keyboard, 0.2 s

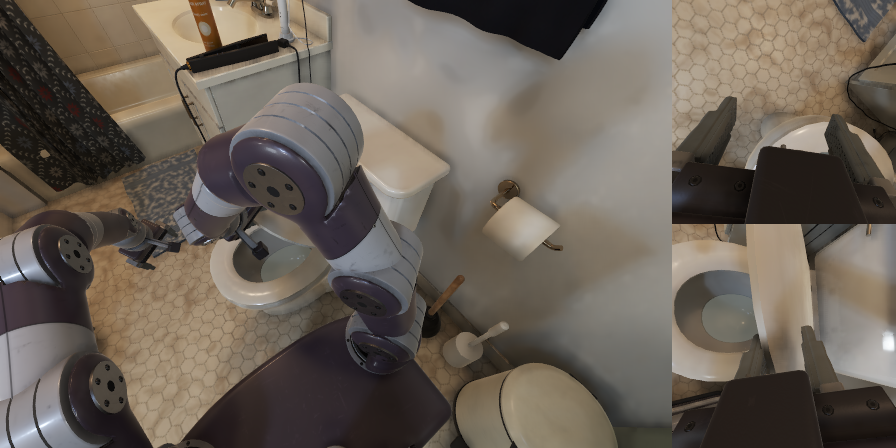R -190 509 403, 8 75 66, 61 -56 56, 36. L -499 668 398, -18 93 31, 40 -22 89, 94. Camera 804, 0 81 59, 100 0 0

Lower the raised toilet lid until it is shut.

R> a25 f35 s17 k1 q3 l2 z4
